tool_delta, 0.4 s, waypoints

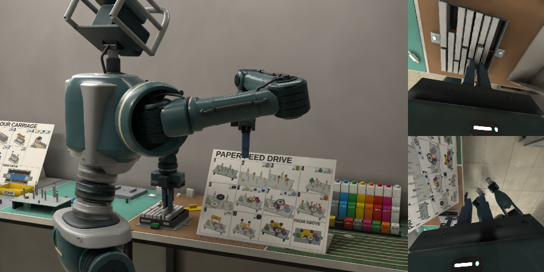R 123 293 1461, -1 100 -1, -6 -1 -100, 19. L -118 541 1737, 0 100 -1, 94 -1 -34, 8. Base. Camera 1408, 0 17 99, 100 -1 0

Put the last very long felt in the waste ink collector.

R500500500 L499500512500500500511 B500500500
